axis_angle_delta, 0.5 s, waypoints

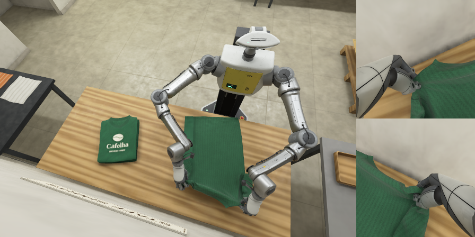R 788 -186 100, -4 31 -95, 100 9 -1, 3, tips 23 70 123, 29 81 136, 7 97 135, -12 97 132. L 835 144 101, -8 -18 -98, -99 -9 9, 0, tips 18 -46 134, 27 -56 136, 6 -52 136, -11 -51 132. Base. Camera 939 -128 1220, -42 -18 -89, -28 96 -6

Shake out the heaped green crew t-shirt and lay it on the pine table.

right position: 1.7 0.5 -2.2; rotation: -0.55 -0.32 0.77 3.1; gripper: 0.0; thumb: 0.3 1.6 -1.3; index: -0.4 -1.7 -0.3; middle: 0.0 -0.1 0.0; ring: 0.0 0.0 0.0
left position: 1.6 0.4 -2.7; rotation: 0.03 -0.28 0.96 0.5; thumb: 0.6 -4.1 -2.4; index: -0.9 2.6 -1.3; middle: -0.1 1.3 -0.8; ring: 0.0 -0.1 0.0
base: 0.0 0.0 0.0
